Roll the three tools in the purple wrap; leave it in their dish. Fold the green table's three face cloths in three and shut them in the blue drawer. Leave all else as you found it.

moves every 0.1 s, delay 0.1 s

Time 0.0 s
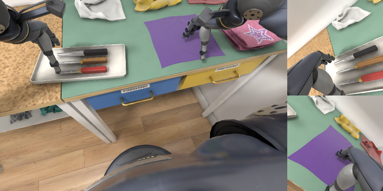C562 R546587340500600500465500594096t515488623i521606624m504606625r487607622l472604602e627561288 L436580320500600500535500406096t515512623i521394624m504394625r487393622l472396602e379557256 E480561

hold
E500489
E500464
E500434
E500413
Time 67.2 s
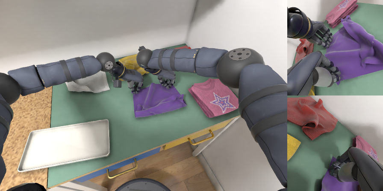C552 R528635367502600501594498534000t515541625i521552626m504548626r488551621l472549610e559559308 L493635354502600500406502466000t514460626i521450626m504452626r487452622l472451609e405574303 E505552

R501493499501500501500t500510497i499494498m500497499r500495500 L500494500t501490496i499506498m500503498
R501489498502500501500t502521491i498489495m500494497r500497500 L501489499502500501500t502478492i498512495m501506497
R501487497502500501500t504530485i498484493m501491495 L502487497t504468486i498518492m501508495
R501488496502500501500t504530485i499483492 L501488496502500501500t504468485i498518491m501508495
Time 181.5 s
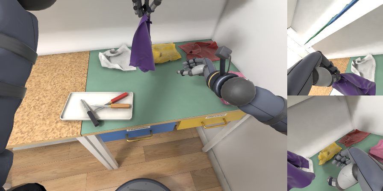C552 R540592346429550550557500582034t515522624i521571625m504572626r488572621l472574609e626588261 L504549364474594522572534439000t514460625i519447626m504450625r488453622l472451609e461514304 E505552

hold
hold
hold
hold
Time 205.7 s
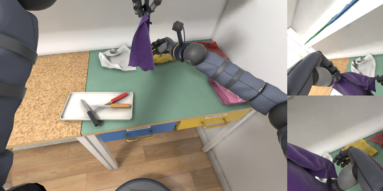C552 R509594379417550524528500596046t515517624i521578626m504577626r488578622l473580609e601584290 L504549364474594522572534439000t514460625i519447626m504450625r488453622l472451609e461514304 E505552

hold
hold
R500499500
hold
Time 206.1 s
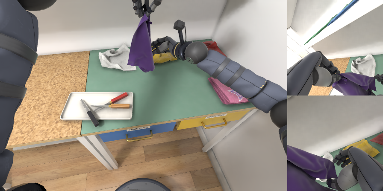C552 R510594380416550522526500597046t515517624i521578626m504577626r488578622l473580609e601583290 L504549364474594522572534439000t514460625i519447626m504450625r488453622l472451609e461514304 E505552

hold
hold
hold
hold
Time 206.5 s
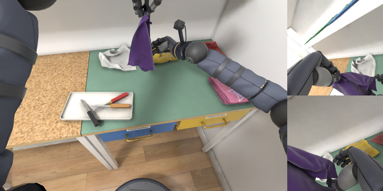C552 R510594380416550523526500597046t515517624i521578626m504577626r488578622l473580609e601583290 L504549364474594522572534439000t514460625i519447626m504450625r488453622l472451609e461514304 E505552

hold
hold
hold
hold
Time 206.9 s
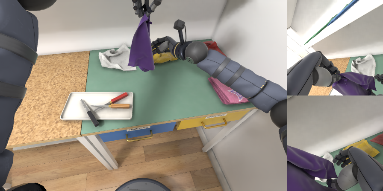C552 R510594380416550523526500597046t515517624i521578626m504577626r488578622l473580609e601583290 L504549364474594522572534439000t514460625i519447626m504450625r488453622l472451609e461514304 E505552

hold
hold
hold
hold
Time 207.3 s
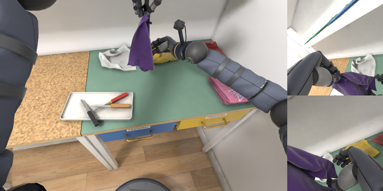C552 R510594380416550523526500597046t515517624i521578626m504577626r488578622l473580609e601583290 L504549364474594522572534439000t514460625i519447626m504450625r488453622l472451609e461514304 E505552

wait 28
R500500500500499500500
R498500500500497500500
R496499501500495500500
R495499501500494500500
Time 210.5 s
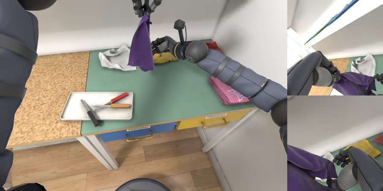C552 R509594380416550520523500597046t515517624i521578626m504577626r488578622l473580609e601582291 L504549364474594522572534439000t514460625i519447626m504450625r488453622l472451609e461514304 E505552

R496499501500493500500
R496499501500493500500
R496499500500494500500
R495499500500494500500
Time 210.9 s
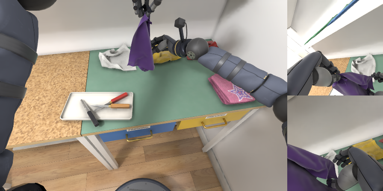C552 R507593380414550510512500599046t515517624i521578626m504577626r488578622l473580609e601578293 L504549364474594522572534439000t514460625i519447626m504450625r488453622l472451609e461514304 E505552

R495499501500494500500
R496499502500494500500
R496499501500494500500
R497500500500496500500e498497502
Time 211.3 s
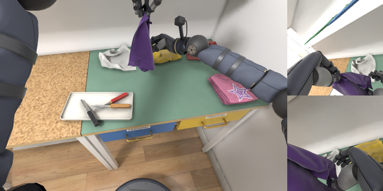C552 R505593380413550503504500600046t515517624i521578626m504577626r488578622l473580609e599576294 L504549364474594522572534439000t514460625i519447626m504450625r488453622l472451609e461514304 E505552

Re500496501
hold
hold
hold
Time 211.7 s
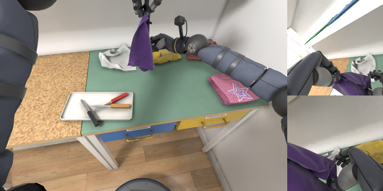C552 R505593380413550501502500600046t515517624i521578626m504577626r488578622l473580609e599575295 L504549364474594522572534439000t514460625i519447626m504450625r488453622l472451609e461514304 E505552

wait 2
R500499499t500505500i500496500m500496500r500496500l500496500
R500499498t500506500i500494500m500494500r500495500l500494500
R500500497t500506500i500494500m500494500r500495500l500494500
R500500497t500505500i500494500m500494500r500495500l500494500
R500500497t500504500i500494500m500494500r500495500l500495500
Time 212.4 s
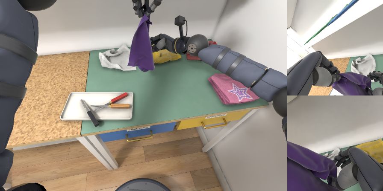C552 R505593380413550502502500600035t515522625i521572626m504572626r488573622l472574609e599575294 L504549364474594522572534439000t514460625i519447626m504450625r488453622l472451609e461514304 E505552

R500500497t500504500i500494500m500494500r500495500l500495500
Rt500504500i500493500m500494500r500494500l500495500
R500500498t500505500i500493500m500494500r500494500l500495500
R499499497t500505500i500493500m500494500r500494500l500495500
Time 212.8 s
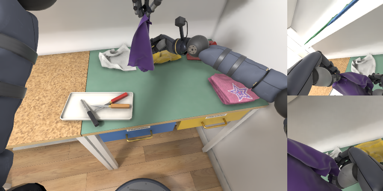C552 R505593379413550501502500600022t515527625i521564626m504564626r488566622l472568609e600575294 L504549364474594522572534439000t514460625i519447626m504450625r488453622l472451609e461514304 E505552

R499499497t500505500i500493500m500494500r500494500l500495500
R500500498t500505500i500493500m500494500r500494500l500495500
Rt500505499i500493499m500494499r500494500l500495500
Rt500505500i500492499m500493499r500494500l500495500
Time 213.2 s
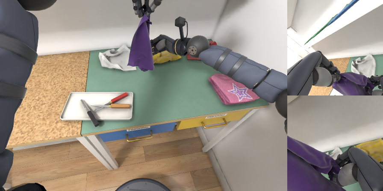C552 R505593378413550501502500600008t515533625i521556626m504557626r488558622l472561609e601575294 L504549364474594522572534439000t514460625i519447626m504450625r488453622l472451609e461514304 E505552

Rt500505500i500494499m500494500r500494500l500495500
Rt500504500i500496499m500495500r500494500l500495500
Rt500506500m500496500r500494499l501495500
Rt500507499l501495500
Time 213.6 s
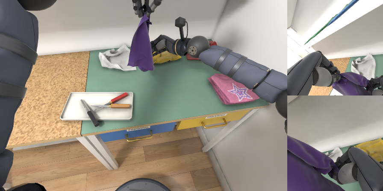C552 R505593378413550501502500600000t515537625i521549625m504549626r487550622l472554609e601575293 L504549364474594522572534439000t514460625i519447626m504450625r488453622l472451609e461514304 E505552

Rt500507498i500497499m500498499l500496500
Rt501515495i499492497m501495498
Rt502522491i499488495m501494497
Rt502524490i499487494m501494496
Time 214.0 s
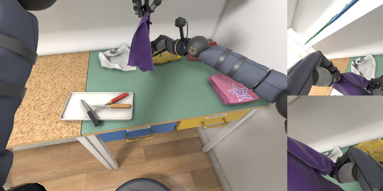C552 R505593378413550501502500600000t515538625i521549625m504547626r487547621l472550609e601575293 L504549364474594522572534439000t514460625i519447626m504450625r488453622l472451609e461514304 E505552

hold
Ri495489495m501494497
hold
hold
